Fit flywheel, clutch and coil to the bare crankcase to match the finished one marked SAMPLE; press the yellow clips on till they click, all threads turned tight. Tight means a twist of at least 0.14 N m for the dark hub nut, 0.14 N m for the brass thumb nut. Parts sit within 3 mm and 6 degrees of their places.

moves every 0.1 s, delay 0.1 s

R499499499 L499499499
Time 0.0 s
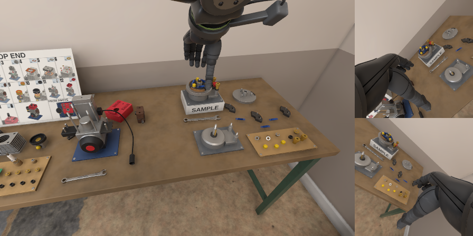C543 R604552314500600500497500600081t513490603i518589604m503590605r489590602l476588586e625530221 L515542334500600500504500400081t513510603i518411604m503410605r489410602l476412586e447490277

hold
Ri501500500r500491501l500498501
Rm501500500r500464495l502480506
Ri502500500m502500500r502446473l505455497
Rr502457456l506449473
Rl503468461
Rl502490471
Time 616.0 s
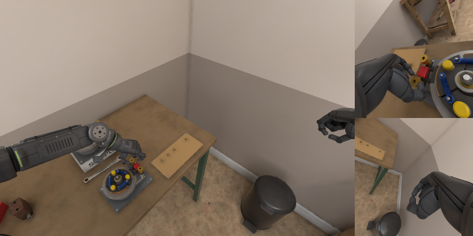C543 R604585325500600500465500594000t515532590i516547592m505537562r492534555l482533550e630559234 L457642343500600500402500483015t520481592i514444591m505463562r491466556l482467550e394574283

L482500490t496497499
L491499471t499499500e481492482
L503498463t499500500
L515499470
L520500486i501506498
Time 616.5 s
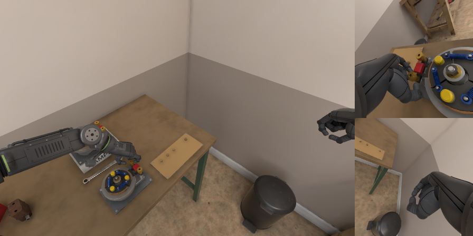C543 R604586325500600500465500594000t515532590i516547592m505537562r492534555l482533550e629559232 L454642335500600501402500483012t514477590i514442592m505463562r491466556l482467550e389572278

L517499511
L509500529
L495500533
L485499528
L487500509
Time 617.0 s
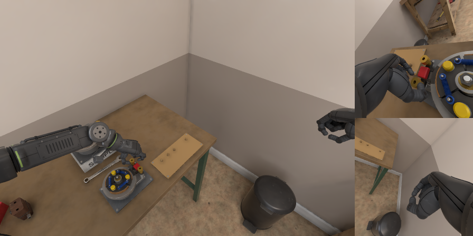C543 R604586325500600500465500594000t515532590i516547592m505537562r492534555l482533550e630559234 L456642344500600500402500482014t517480591i514444591m505463562r491466556l482467550e395574284

L495501487t496496499
L500499479t499499500
hold
Lt501501500
hold
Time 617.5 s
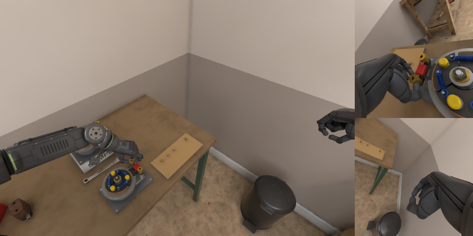C543 R604586325500600500465500594000t515532590i516547592m505537562r492534555l482533550e630559233 L455642340500600501402500483011t514477591i514444591m505463562r491466556l482467550e392574281

hold
hold
L500494499500499500500t500502500i500497500e499494501
L499488498500496500500
L499485499500489500500
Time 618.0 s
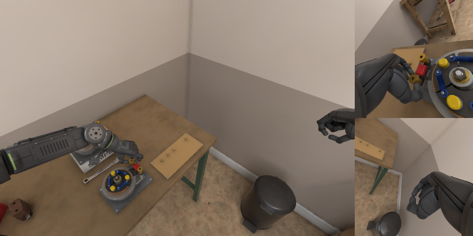C543 R604586325500600500465500594000t515532590i516547592m505537562r492534555l482533550e630559233 L455641339500600500402500481014t514479590i514442591m505463562r491466556l482467550e392573280

L499486499500483500500
L500488499500478500500
L500488499500476500500
L500489498500475500500
L500488498501475500500
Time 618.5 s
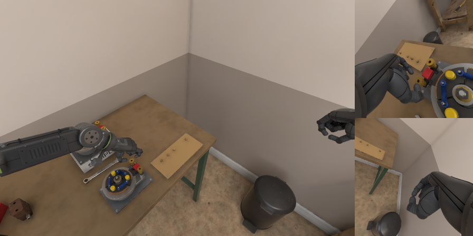C543 R604586325500600500465500594000t515532590i516547592m505537562r492534555l482533550e630559233 L455636339499600500412499453015t514480590i514441591m505463562r491466556l482467550e388568277

L500489498500475499500
L500488498500477499500
L500492499500483499500
L499495499
hold
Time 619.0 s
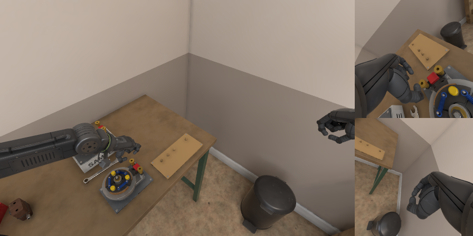C543 R604586325500600500465500594000t515532590i516547592m505537562r492534555l482533550e630559233 L455632339500600500428500431015t514480590i514441591m505463562r491466556l482467550e386566275

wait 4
L500500498
L500499497
hold
hold
hold
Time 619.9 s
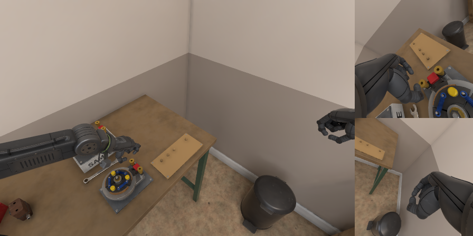C543 R604586325500600500465500594000t515532590i516547592m505537562r492534555l482533550e630559233 L455632339500600500429500430015t514480590i514441591m505463562r491466556l482467550e385566275

hold
Lt500502504i499497505m500500504
Lt500510510i500488512m499496519
Lt500521513i502477513m499476537
Lt500525509i505476507m500455537
Lt500520503i505484501m501456522
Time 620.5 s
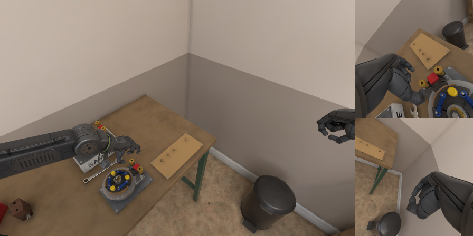C543 R604586325500600500465500594000t515532590i516547592m505537562r492534555l482533550e630559233 L455632339500600500429500430045t514494603i515422605m504452592r491466556l482467550e385566275

Lt498511500i504494499m501469506
Lt498505499i502498499m501486500
hold
hold
Lt500498501i500507501m500503500
Lt500492501i500513501m500509500
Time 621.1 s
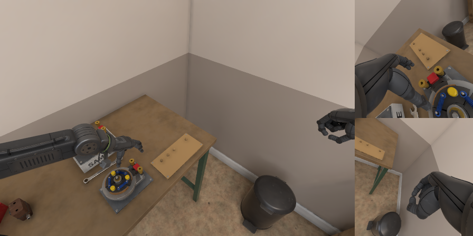C543 R604586325500600500465500594000t515532590i516547592m505537562r492534555l482533550e630559233 L455632339500600500429500430081t512510603i520411604m506411605r491466556l482467550e385566275

Lt500486501i500516501m500512500
Lt500489501i500513501m500512500
Li500513500m500512500
Lt500497499i500512500m500512500
Lt500497498i500506500m500512500
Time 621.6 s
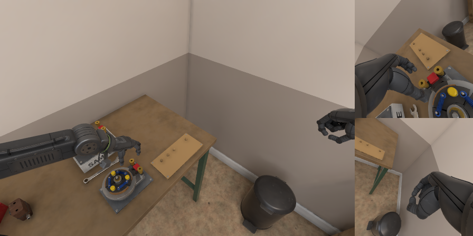C543 R604586325500600500465500594000t515532590i516547592m505537562r492534555l482533550e630559233 L455632339500600500429500430053t513496606i520434606m505428605r491466556l482467550e385566275

Lt500493499i500505500m500505500
Lt500490500m500506500
Lt500489500
Lt500498500i500502500m500503500
Lt500495499i500504499m500505499r500500498l500500499
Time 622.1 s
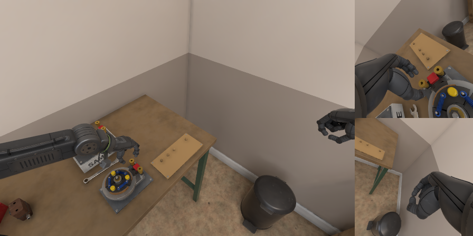C543 R604586325500600500465500594000t515532590i516547592m505537562r492534555l482533550e630559233 L455632339500600500429500430033t513485605i520440605m505440606r491466556l482467550e385566275

Lt500496500i501500500m500501500r501500500l501500500
Lt500495500i500501500m500502500r500500499
Lt500492499i500502500m500502499r500500498l500500499
Lt500499500i500499500m500499500r500500501l500500501
Lm500498500r500500501l500500501
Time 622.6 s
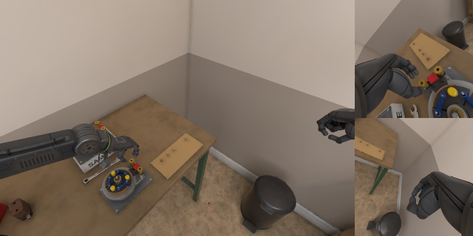C543 R604586325500600500465500594000t515532590i516547592m505537562r492534555l482533550e630559233 L455632339500600500429500430023t513479604i520443605m505443605r492466554l482467549e385566275

Li500497500
hold
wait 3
L500501499
L500504499e502497504
L499509499e502500503
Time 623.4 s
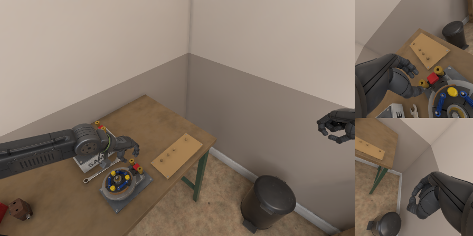C543 R604586325500600500465500594000t515532590i516547592m505537562r492534555l482533550e630559233 L455632339500600500429500430027t513480604i520440605m505441605r492466555l482467550e386566275

L499513499
L499517499
L499516499
L499513499
L500507499
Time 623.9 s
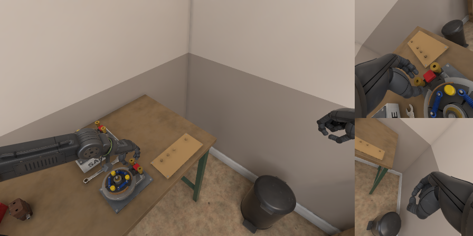C543 R604586325500600500465500594000t515532590i516547592m505537562r492534555l482533550e630559233 L455637339500600500429500430027t513480604i520440605m505441605r492466555l482467550e386568276

hold
hold
hold
Lt500496500i500503500m500503500
Lt500494500i500504500m500505500
Li500505500
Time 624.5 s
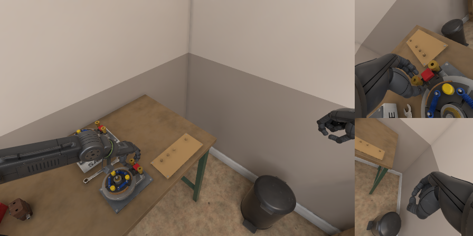C543 R604586325500600500465500594000t515532590i516547592m505537562r492534555l482533550e630559233 L455639339500600500429500430024t513479605i520442605m505442605r492466555l482467550e387569276

Lt500496500i500505500m500505500
Lt500496500i500505500m500505500
Lt500496500i500505500m499500500
Lt500501500i500505500m500499500
Lt500498499i500501500m500503499
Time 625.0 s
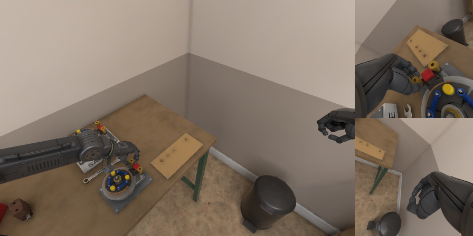C543 R604586325500600500465500594000t515532590i516547592m505537562r492534555l482533550e630559233 L455639339500600500429500430015t513474605i520449606m505445606r492466555l482467550e387569276

Lt501484494i499506497m500510496r500500499l500500499
Lt503474489i498512495m499514494r500500497l500500498
Lt503474489m499514494l501500498
Ll501500498
Li497511495r500500498l501500498
Lt503475489i497512495r500500498l500500498
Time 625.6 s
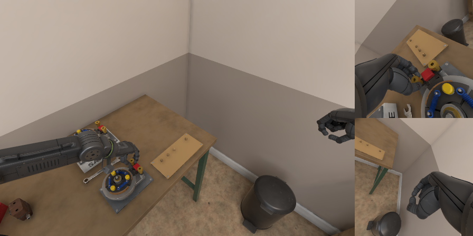C543 R604586325500600500465500594000t515532590i516547592m505537562r492534555l482533550e630559233 L455639339500600500429500430010t513472604i520450605m504447605r492466552l483467547e387569276

Lt503474488m500514494r500500498l500500498
Lr500500498l500500498
Lt503473487m500514493r500500498
Lt503472487i497513495r500500498l500499498
Lt503472486m500515492r500499498
Lt504471486
Lt504470485i497514494l500499499
Lr499499499
L500499500
Lt504469484i495514494m500516492
Lt504468483i495515493r500499499
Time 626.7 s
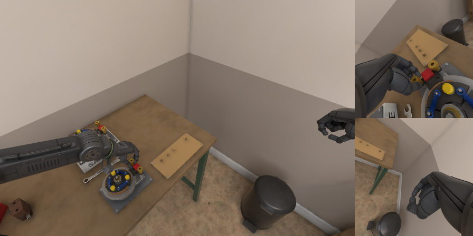C543 R604586325500600500465500594000t515532590i516547592m505537562r492534555l482533550e630559233 L455639339500600500429500430009t513471604i522451605m505448605r491465547l482465543e387569276

Lt504467482m499517492
hold
hold
L499499500500503500500
L499499501500507500500
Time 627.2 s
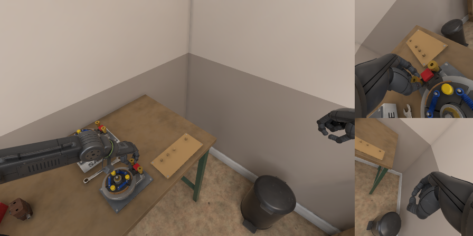C543 R604586325500600500465500594000t515532590i516547592m505537562r492534555l482533550e630559233 L456639339500600500428500430008t512471604i519450605m501450604r491464547l482465543e387569276

L499499501500510500500
L499499501501512500500
L499499500501512500500
L499499501501512500500
L500499500500513500500t502468482i498518492
